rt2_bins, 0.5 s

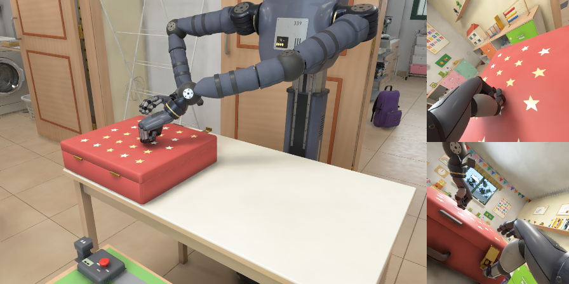R 444 -398 93, 77 -1 -64, 64 0 77, 87, tips 15 -4 124, 21 98 126, 4 98 126, -13 98 121, -28 99 105. L 639 -221 87, 11 -12 -99, -73 67 -17, 0, tips 34 -66 101, 20 -42 63, 6 -40 64, -10 -38 59, -22 -37 55. Base. Camera 1341 560 533, -74 -55 -38, -59 80 0

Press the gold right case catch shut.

0 132 129 125 129 129 128 23 128 128 128 128 128 128 128 128 128 128 128 128 128 128 128 128 128 128 128 128 128 255 129 129 127 128 128 128 128 128 128 128 128 128 128 128 128 128 128 128
